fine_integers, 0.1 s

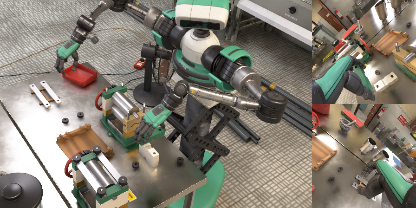R 573 -263 211, 1 -1 -100, 100 3 1, 36, tips 15 21 124, 23 72 125, 6 72 125, -10 40 66, -22 39 59. L 479 229 175, -1 -1 -100, -99 14 1, 91, tips 14 9 124, 20 -83 127, 4 -112 123, -12 -111 120, -28 -95 107. Base. Camera 1174 1072 1183, -50 -60 -62, -80 60 7
57312,-26348,21090,21747,22516,10,3608,1462,2104,12424,2343,7217,12525,602,7206,12527,-965,4050,6563,-2150,3920,5940,47865,22948,17528,20533,-23604,33,9148,1396,908,12375,2009,-8262,12731,363,-11219,12345,-1222,-11070,11975,-2777,-9542,10686,0,0,0

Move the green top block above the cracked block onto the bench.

54294,-22002,23614,21480,22864,-104,3638,1412,2119,12421,2341,7135,12523,599,7125,12524,-969,4036,6584,-2132,3921,5953,48422,25565,12766,20666,-23548,-42,7697,1096,-1691,12675,2011,-8242,12731,451,-8888,12587,-1123,-10270,12176,-2775,-9540,10691,3,-5,0
